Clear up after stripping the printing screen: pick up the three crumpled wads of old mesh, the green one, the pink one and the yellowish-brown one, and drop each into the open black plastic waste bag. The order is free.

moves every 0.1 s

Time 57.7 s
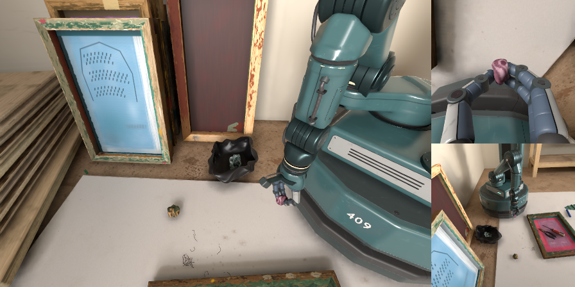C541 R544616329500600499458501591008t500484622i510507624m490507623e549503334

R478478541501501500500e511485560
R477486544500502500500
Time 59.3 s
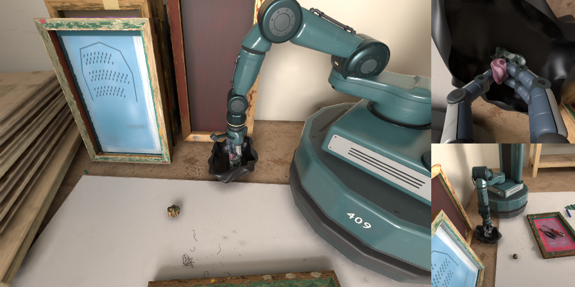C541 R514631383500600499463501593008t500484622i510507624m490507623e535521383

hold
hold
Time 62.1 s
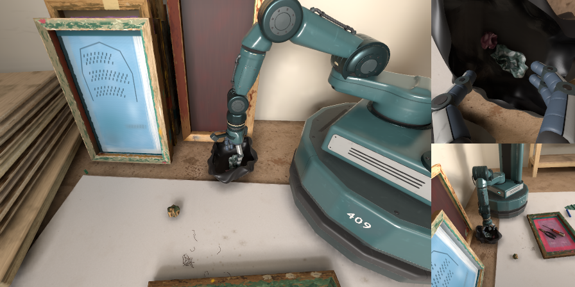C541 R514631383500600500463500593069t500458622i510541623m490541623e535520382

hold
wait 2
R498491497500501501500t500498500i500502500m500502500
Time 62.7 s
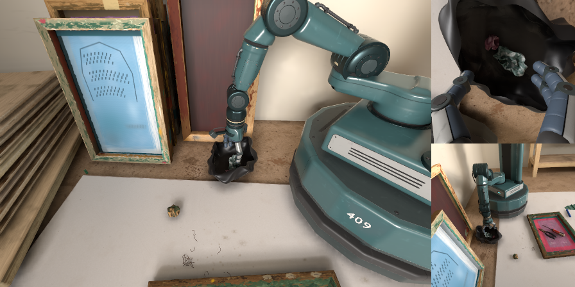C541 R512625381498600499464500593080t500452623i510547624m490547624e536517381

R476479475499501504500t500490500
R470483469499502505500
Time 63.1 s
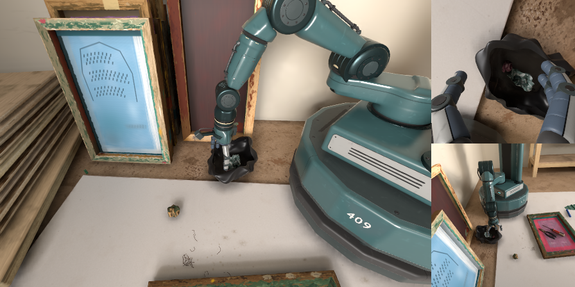C541 R499619368491600498467499594094t500445622i510554624m490553624e536514373

R466499465499502505500
R467502465499501505500
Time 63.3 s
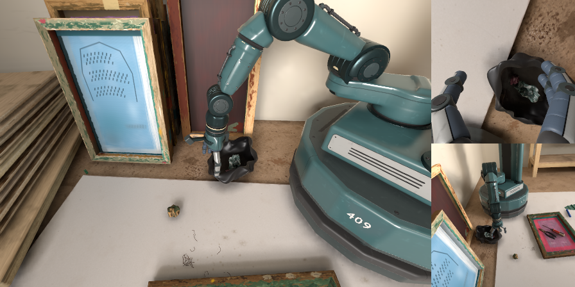C541 R492619360488599497468499595095t500445622i510554624m490553624e534516368

R467504465499501505500
R467507466500502506500
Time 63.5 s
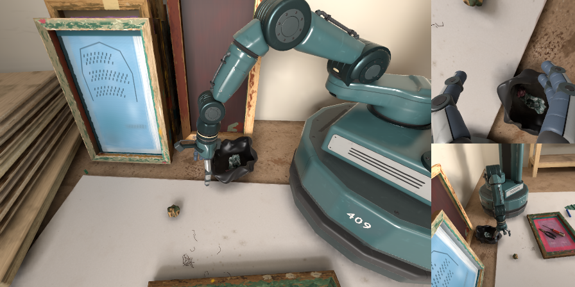C541 R485619353484599497469498595095t500445622i510554624m490553624e531519363

R467510466500502506500
R467513467499502505500
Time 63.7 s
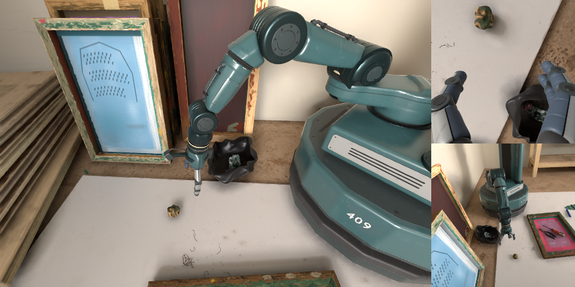C541 R478622345480598497470497595095t500445622i510554624m490553624e529523357

R468517469499501505500
R473520474499501505500
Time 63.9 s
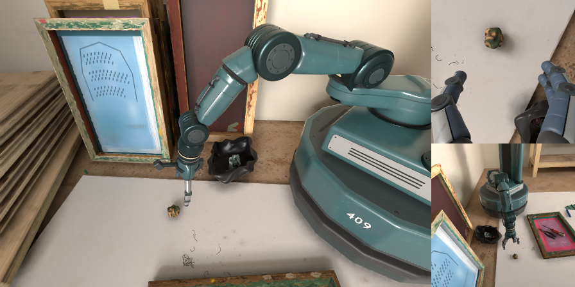C541 R472625339477597496471497596095t500445622i510554624m490553624e526530352

R480521480499501505500
R487520488
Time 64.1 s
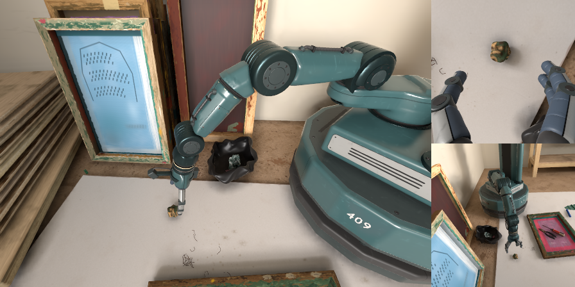C541 R468630335475597495472497596095t500445622i510554624m490553624e525536349

R493517494500501503500
R497510497
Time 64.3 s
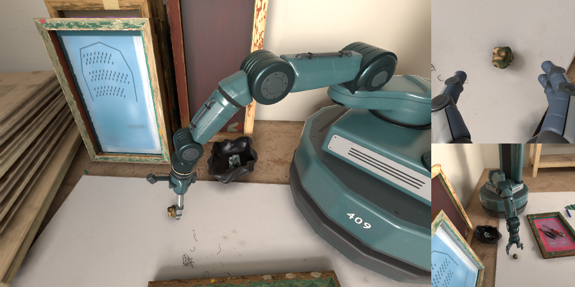C541 R467633334473596496473497596095t500445622i510554624m490553624e524541348

R499504499
hold
hold
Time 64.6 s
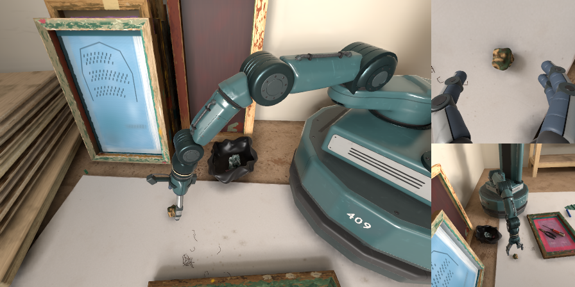C541 R466633334473596496473497596095t500445622i510554624m490553624e524541347

R497511500t500510500i500493500m500493500
R494522500t500513500i500489500m500489500
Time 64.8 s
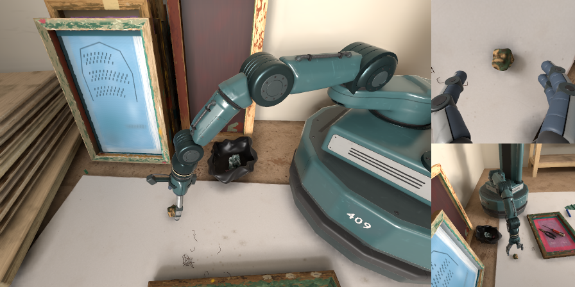C541 R466634334473596496473497596092t500447623i510553624m490552624e524543347

R494527500i500489500m500489500
R495525500t500507500i500489500m500489500
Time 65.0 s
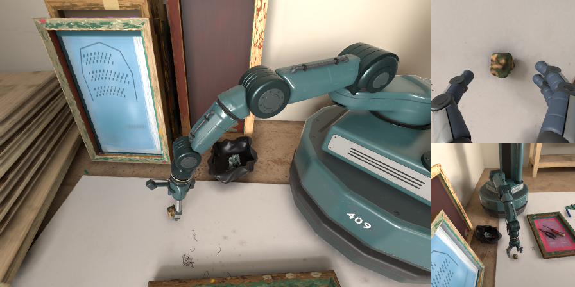C541 R465640334473596496473497596075t500456622i510545624m490544624e524550347

R497519499t500504500i500489500m500489500
R498513499t500504500i500489500m500489500
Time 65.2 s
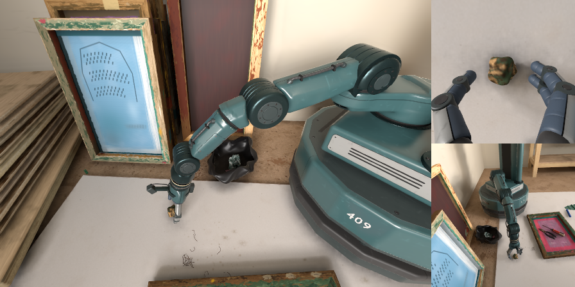C541 R464644334473596495473497596066t500458623i510539624m490538624e525556346

R499507500t500505500i500489500m500489500
Rt500507500i500488500m500488500
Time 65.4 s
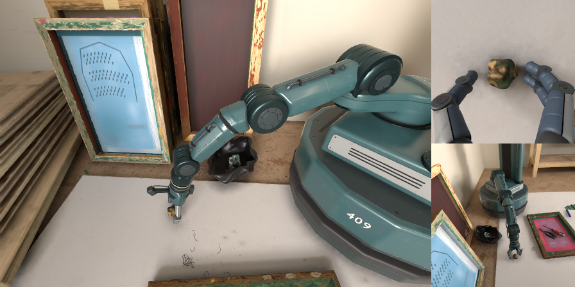C541 R464646334473596496473497596058t500461623i510533624m490532624e525559346

Rt500508500i500488500m500488500
Rt500508500i500487500m500487500
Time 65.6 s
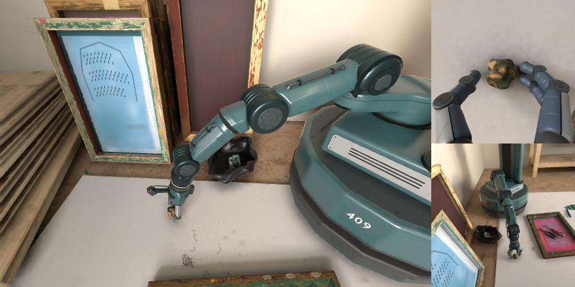C541 R464646334473596496473497596047t500465623i510526624m490525624e525559346

Rt500511500i500487500m500488500
Rt500512500i500494500m500494500
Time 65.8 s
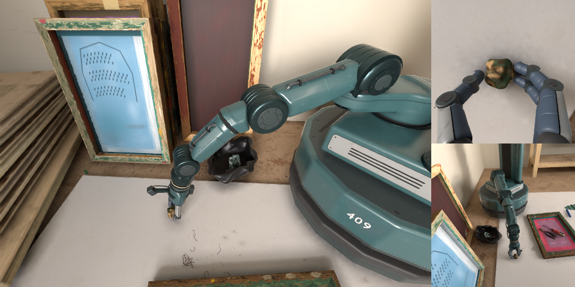C541 R464646334473596496473497596034t500470623i510519624m490518624e525559346

Rt500513499i500494499m500495499
Rt500510499i500498499m500498499
